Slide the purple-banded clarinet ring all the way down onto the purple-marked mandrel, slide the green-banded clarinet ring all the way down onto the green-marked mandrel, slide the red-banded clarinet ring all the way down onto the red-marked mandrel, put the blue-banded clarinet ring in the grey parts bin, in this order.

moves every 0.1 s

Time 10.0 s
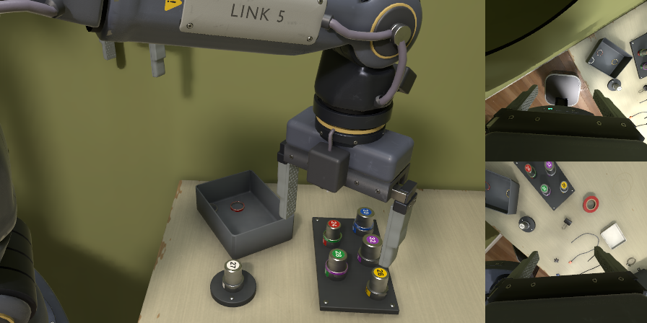C534 R525591348500600500578500437110e454515319 L456581442500600500578500437110e379518427

R499499500500500500460 L498499500
R499501503500502500460
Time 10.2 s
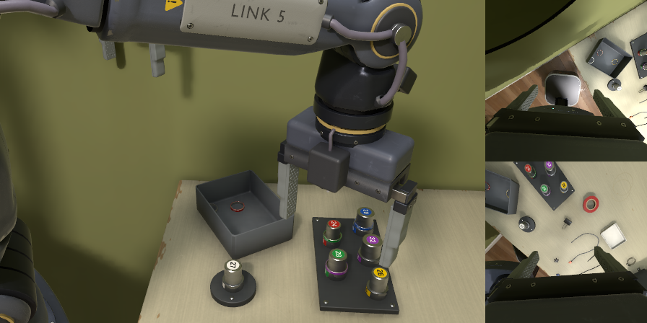C534 R525591348500600500578500437110e454515319 L456581442500600500578500437110e379518427

R500504507500505500460
R503509514500508500460 L499500500
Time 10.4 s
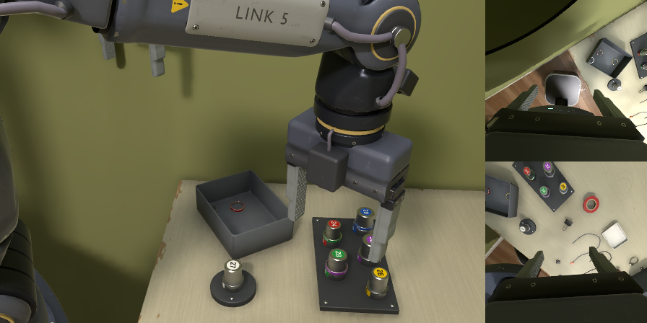C534 R525593350500600500575500434083e455515319 L456581442500600500578500437110e379518427

R506513521500511500462
R508518529500514499500
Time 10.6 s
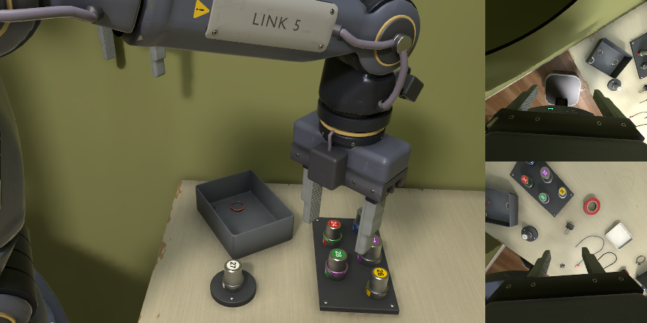C534 R527596355499600500568500427054e459516321 L456581442500600500578500437110e379518427

R509522534500514499500
R510525538500514500500
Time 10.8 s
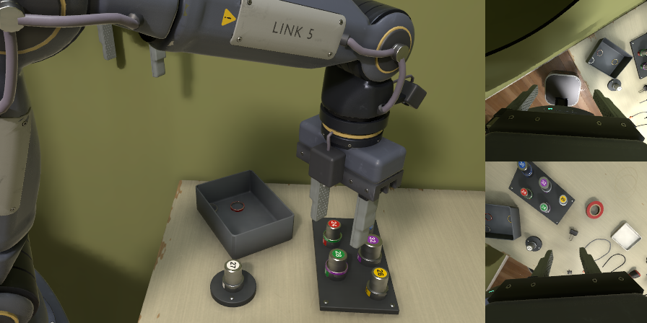C534 R530602363500600500560500420052e464517324 L456581442500600500578500437110e379518427

R511526540500514500500
R511527540500514499500
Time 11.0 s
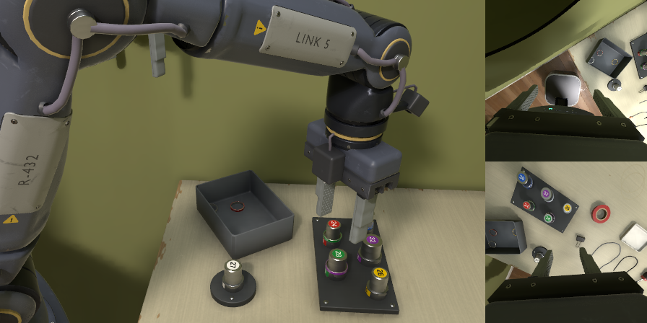C534 R532606370499600499554500416052e471520328 L456581442500600500578500437110e379518427

R511527539501514499500
R511529536501514499500
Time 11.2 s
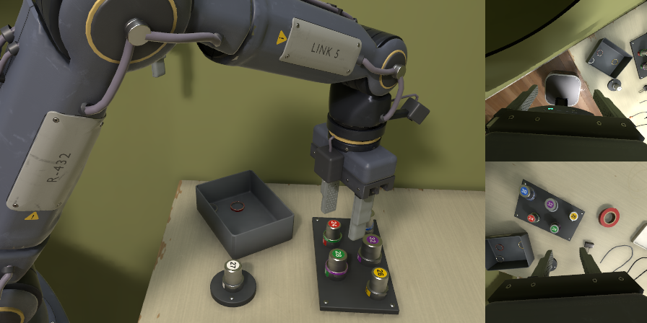C534 R535614380500600500542500409052e477523334 L456581442500600500578500437110e379518427

R509533532500514500500
R506534523500514500500
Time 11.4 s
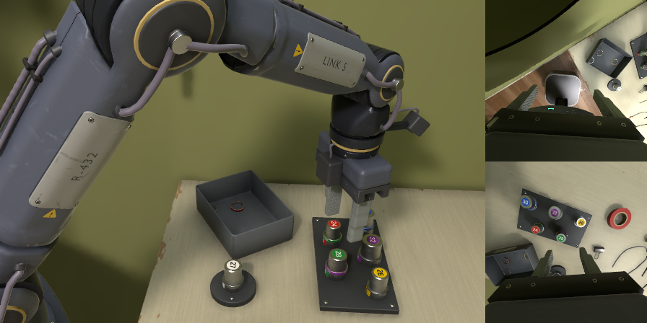C534 R537621386499600499533499406052e483526340 L456581442500600500578500437110e379518427

R503533515501514499500
R501526507501512499500
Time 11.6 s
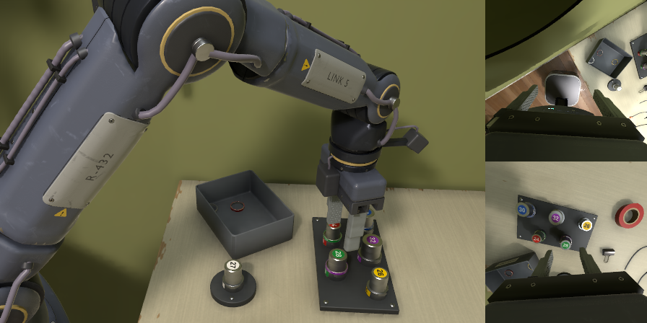C534 R538628389500600500523500403052e486529344 L456581442500600500578500437110e379518427

R499518503500509499500
R499509500500506500500
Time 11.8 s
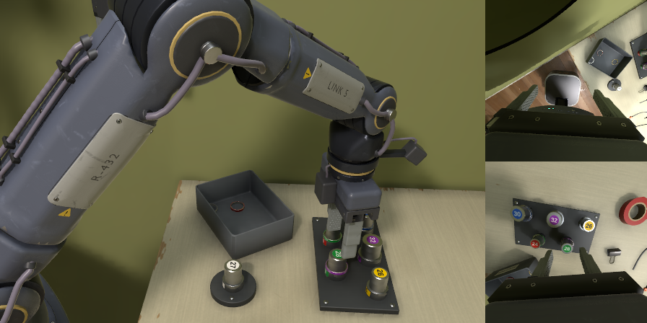C534 R538631389500600500518500402052e487531346 L456581442500600500578500437110e379518427

R499503500
hold
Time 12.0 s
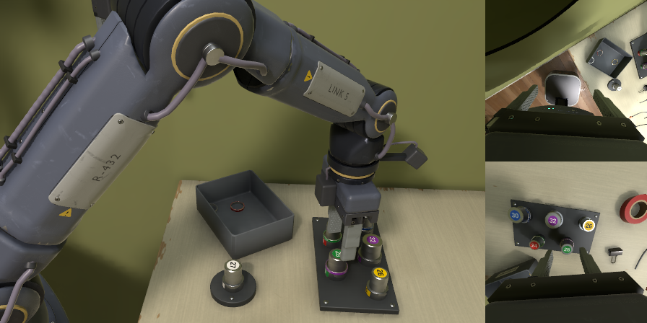C534 R538632389500600500516500401052e488531346 L456581442500600500578500437110e379518427

R499499500
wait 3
R497498500
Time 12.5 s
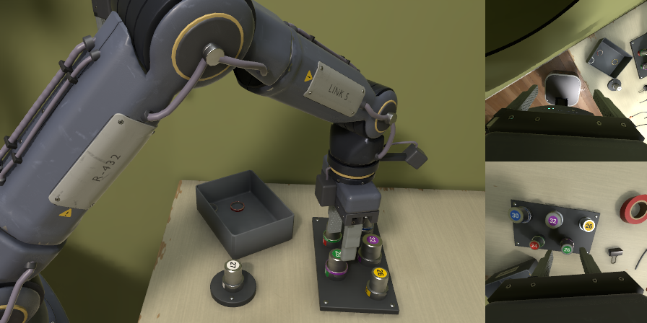C534 R538632389500600500516500401052e488531346 L456581442500600500578500437110e379518427

hold
hold
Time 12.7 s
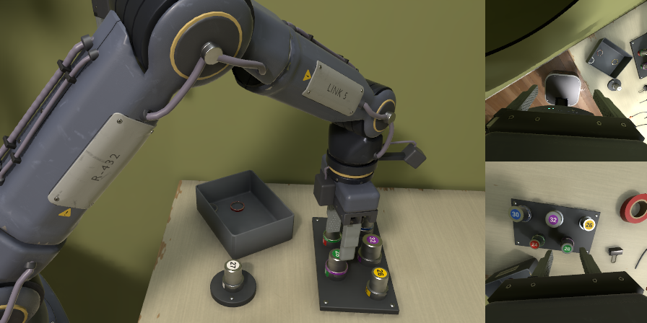C534 R538632389500600500516500401052e488531346 L456581442500600500578500437110e379518427

hold
R499502499
R499507498
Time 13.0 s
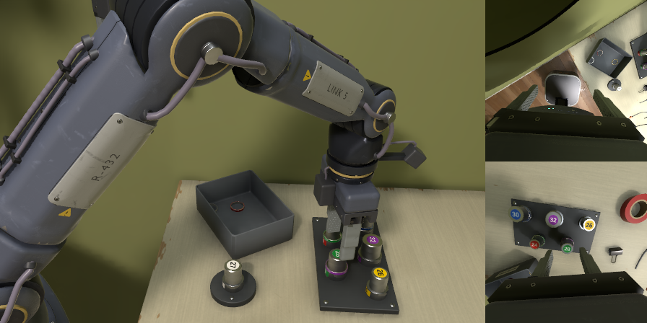C534 R538632389500600500516500401052e488531346 L456581442500600500578500437110e379518427

R499512498
R500515498
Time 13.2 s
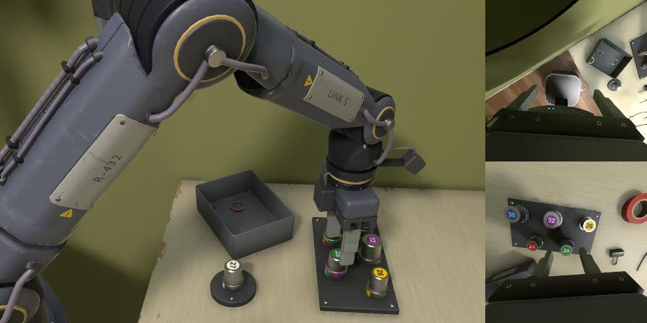C534 R538634389500600500516500401052e489532346 L456581442500600500578500437110e379518427

R500517499
R499517499
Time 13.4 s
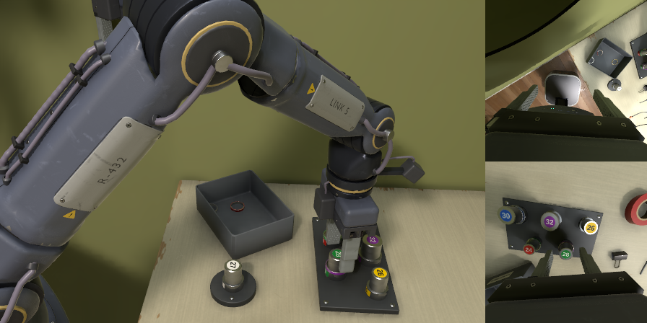C534 R538638389500600500516500401052e490533347 L456581442500600500578500437110e379518427

R498514499
R499509499
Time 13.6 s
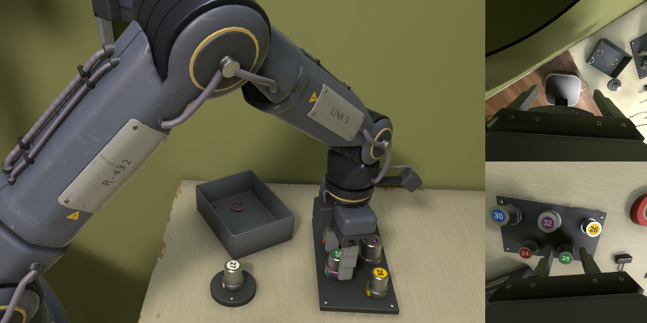C534 R538642389499600500516500401052e491535348 L456581442500600500578500437110e379518427

R499504500
hold
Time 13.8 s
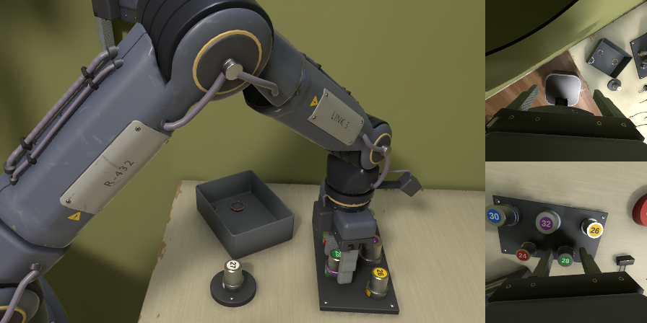C534 R538643388500600500516500401052e492535348 L456581442500600500578500437110e379518427

hold
R499499500500500499460
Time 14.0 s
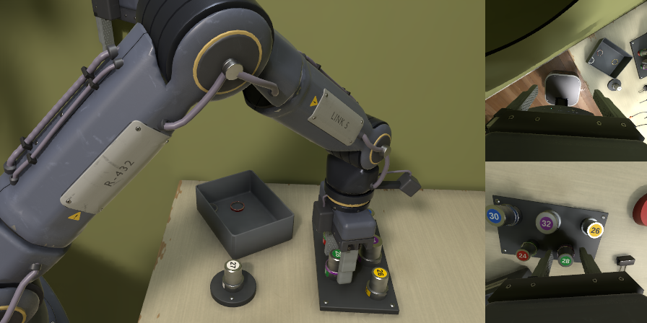C534 R538643389500600500516500401052e492535348 L456581442500600500578500437110e379518427

R499499500500500499460
R499499500500500500460
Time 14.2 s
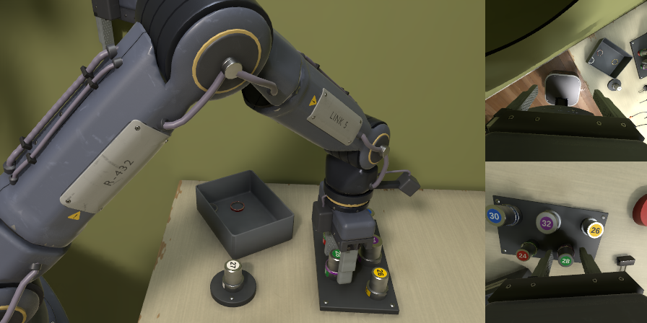C534 R538643389500600500516500401051e492535348 L456581442500600500578500437110e379518427

hold
R499499500500500500460
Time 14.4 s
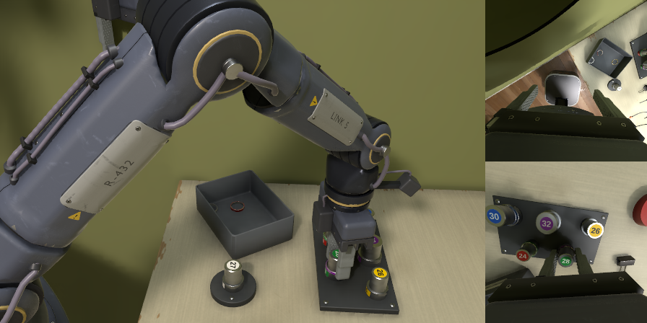C534 R538643389500600500516500401034e492535348 L456581442500600500578500437110e379518427

R498499500500500500490
R498498500500500500490
R499493499500500500490
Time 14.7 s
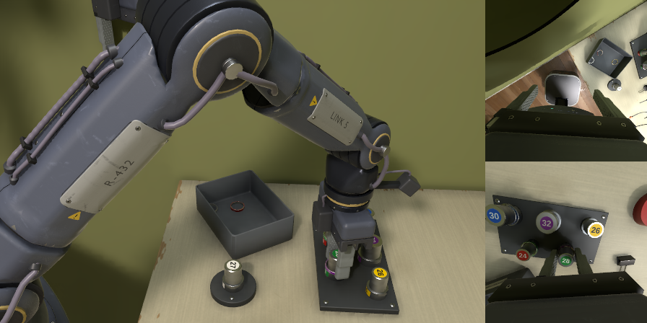C534 R538643389500600500516500401034e492535348 L456581442500600500578500437110e379518427

R499487499
R499482500
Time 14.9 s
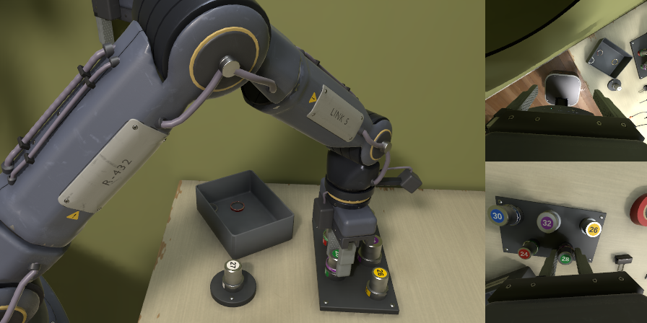C534 R538641388500600500516500401034e491534348 L456581442500600500578500437110e379518427

R499479501
R501478501
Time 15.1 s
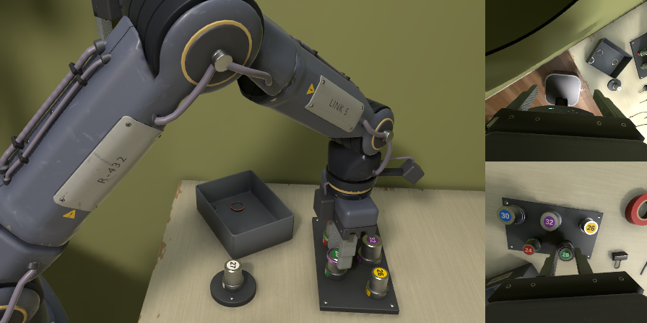C534 R538637389500600500516500401034e489533347 L456581442500600500578500437110e379518427

R504478503
R516482510
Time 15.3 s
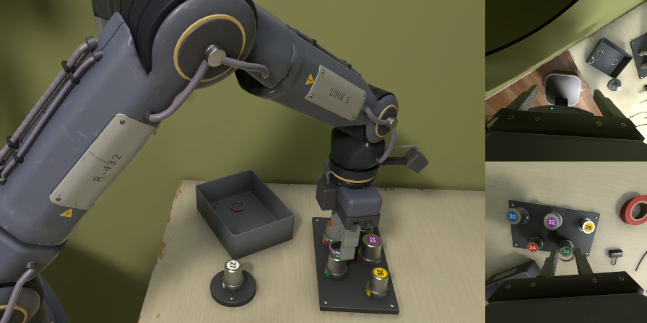C534 R539633389500600500516500401034e488531346 L456581442500600500578500437110e379518427

R527490516
R532500518
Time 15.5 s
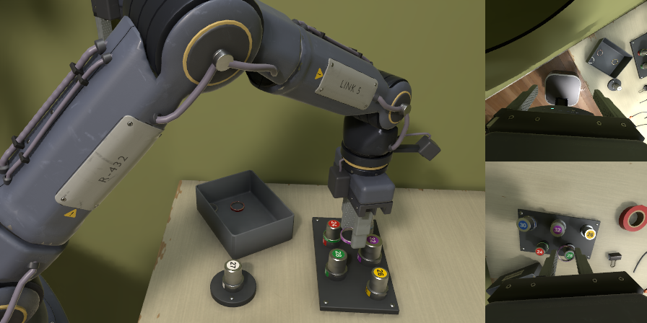C534 R543630391500600500516500401034e491534349 L456581442500600500578500437110e379518427

R528507515
R516511509
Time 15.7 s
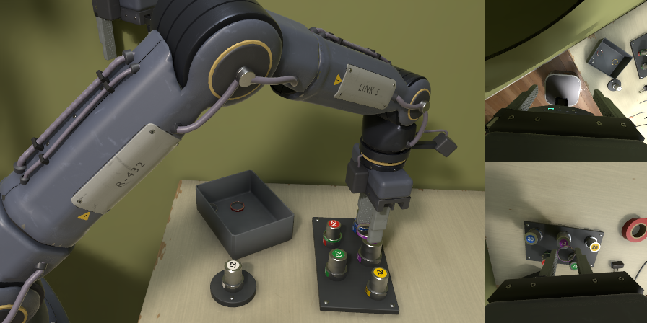C534 R551631396499600499516500401034e495539353 L456581442500600500578500437110e379518427

R507511504
R501507501
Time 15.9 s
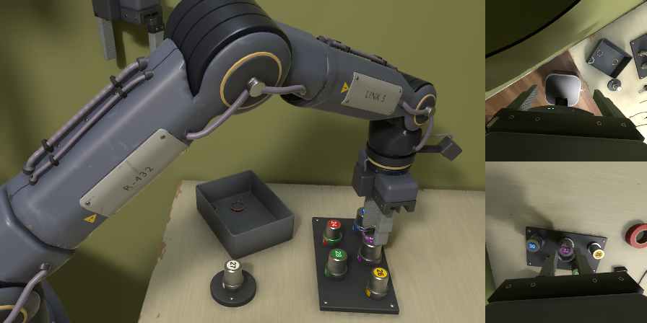C534 R553634397499600500516500401034e496542354 L456581442500600500578500437110e379518427

hold
hold
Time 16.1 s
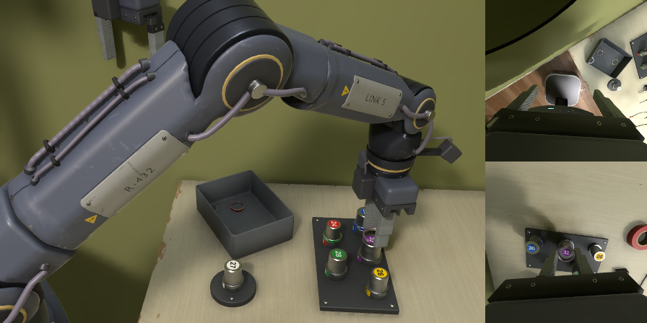C534 R553635397500600500516500401034e497542354 L456581442500600500578500437110e379518427

hold
hold
R498501499
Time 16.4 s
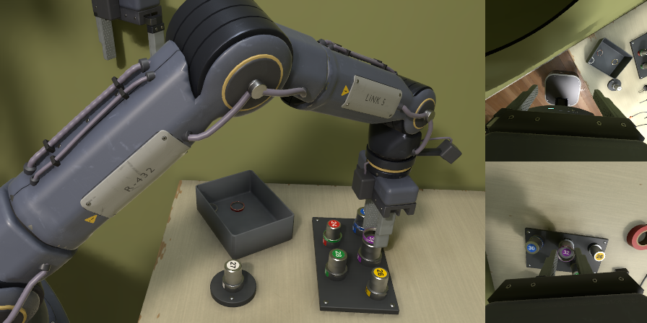C534 R553635397500600500516500401034e497542354 L456581442500600500578500437110e379518427

R497502499
R498504499
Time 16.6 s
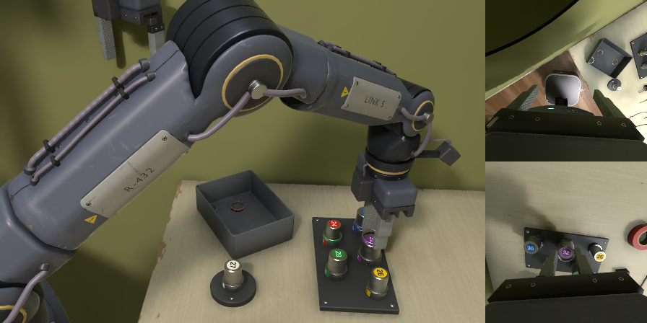C534 R553636397500600500516500401034e497542354 L456581442500600500578500437110e379518427

R499504499
R499505500
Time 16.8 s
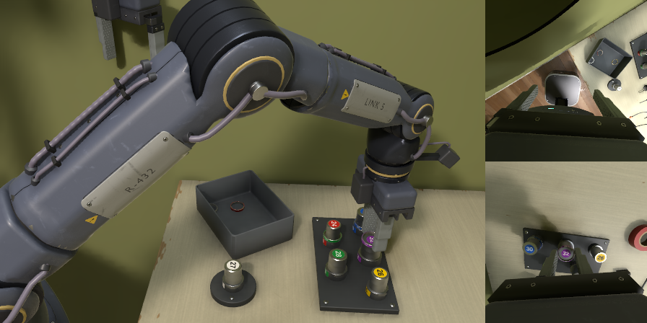C534 R553637397500600500516500401034e497543354 L456581442500600500578500437110e379518427

R499504500
R499504500
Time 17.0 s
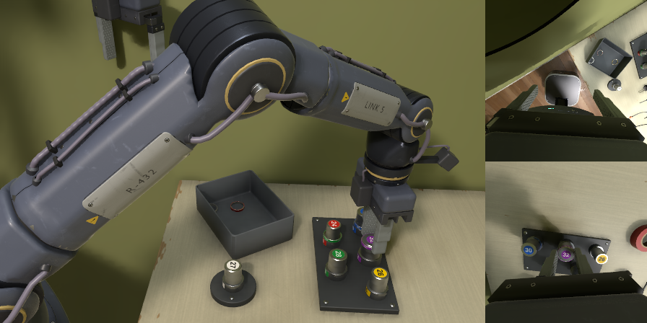C534 R553638397500600500516500401034e497543355 L456581442500600500578500437110e379518427

R499504499
R498505499
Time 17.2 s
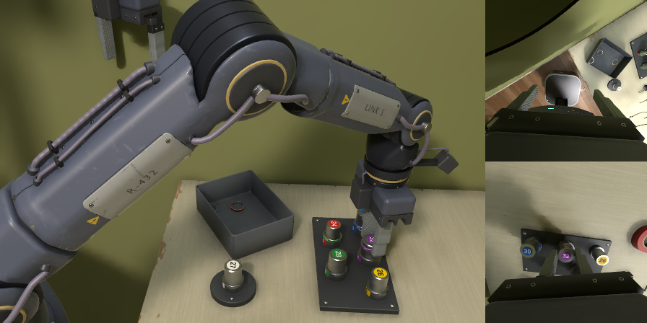C534 R553639397500600500516500401034e497544355 L456581442500600500578500437110e379518427

R499504500
R499504500
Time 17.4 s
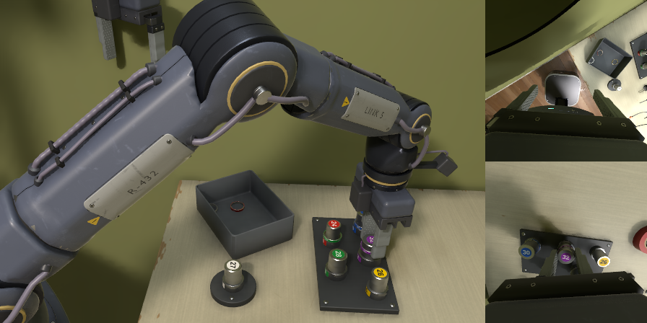C534 R553640397500600500516500401034e498544355 L456581442500600500578500437110e379518427

R499504500
R499505500
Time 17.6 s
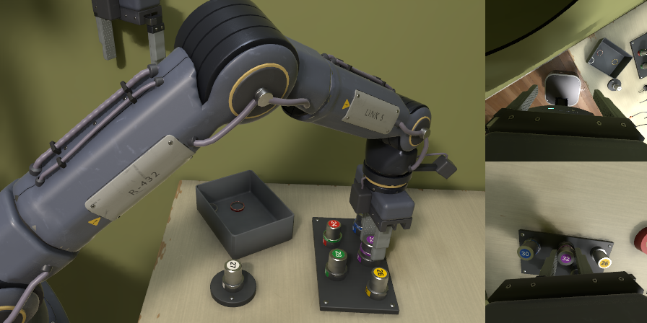C534 R553641397500600500516500401034e498544355 L456581442500600500578500437110e379518427

R498505500
R498504500
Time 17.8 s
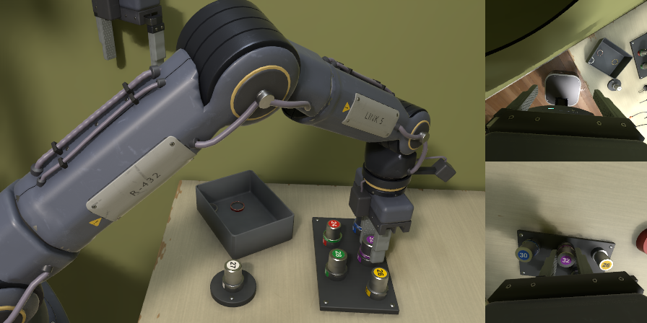C534 R553643397500600500516500401034e498545356 L456581442500600500578500437110e379518427

R499503500
R499502499
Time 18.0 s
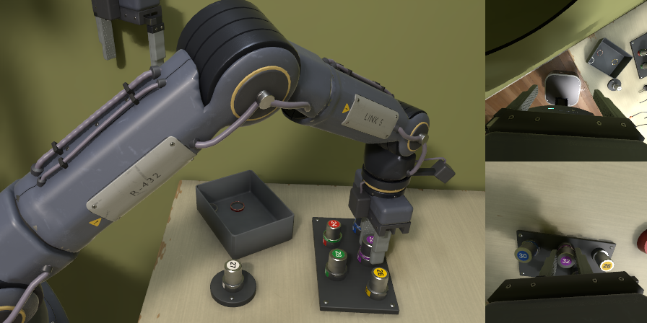C534 R553643397500600500516500401034e499545356 L456581442500600500578500437110e379518427

hold
hold
R499499500
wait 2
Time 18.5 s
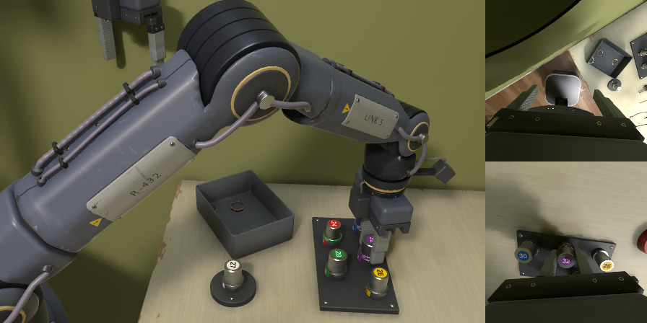C534 R553643397500600500516500401034e499545356 L456581442500600500578500437110e379518427

hold
R499499500500500500514
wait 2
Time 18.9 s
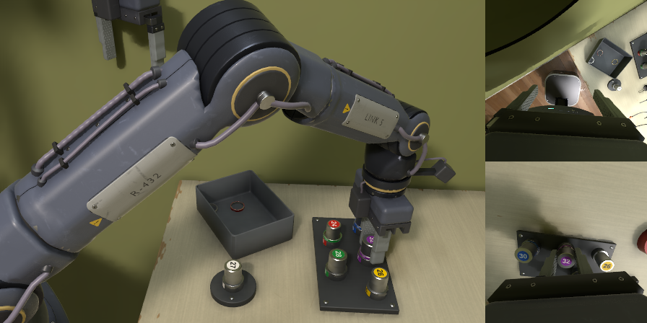C534 R553643397500600500516500401034e499545356 L456581442500600500578500437110e379518427

hold
hold
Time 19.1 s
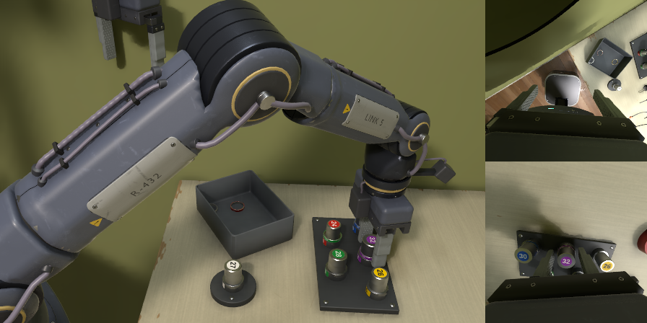C534 R553643397500600500516500401048e499545356 L456581442500600500578500437110e379518427

hold
R499497499
R498494499
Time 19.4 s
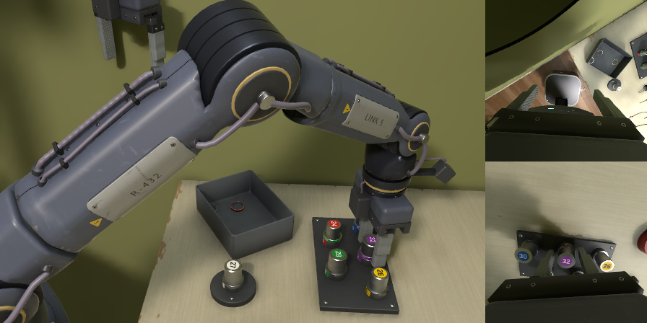C534 R553643397500600500516500401048e499545356 L456581442500600500578500437110e379518427

R498488499
R498480500
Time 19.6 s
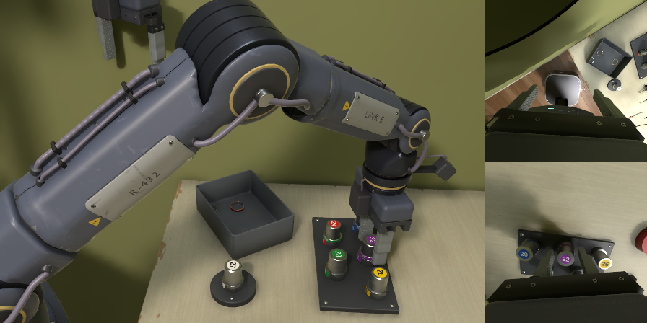C534 R553641396500600500516500401048e498544355 L456581442500600500578500437110e379518427

R497474502500501499500
R492473505500504499500
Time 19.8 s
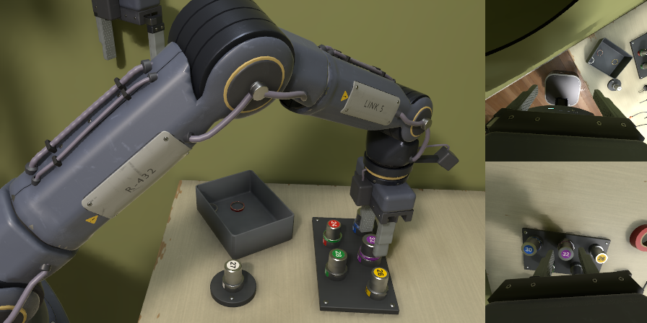C534 R553636397500600500516500401048e496542355 L456581442500600500578500437110e379518427

R486477509500507500500
R479487514500511500500
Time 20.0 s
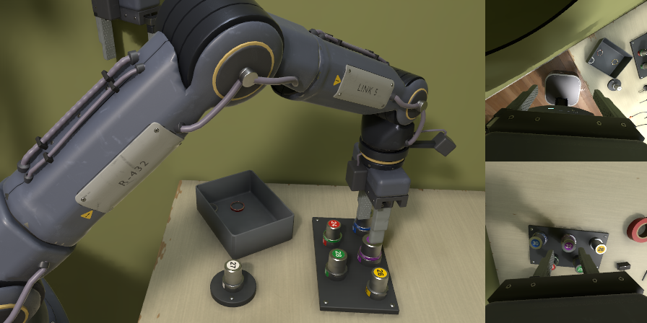C534 R551632398501600500512500401048e494539355 L456581442500600500578500437110e379518427

R474496517500513500500
R474501518500514500500
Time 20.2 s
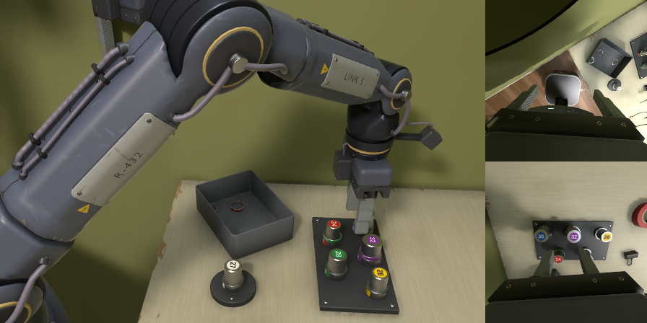C534 R545630402500600500501500400048e491537356 L456581442500600500578500437110e379518427

R479503514500513500500
R486507508500510500500
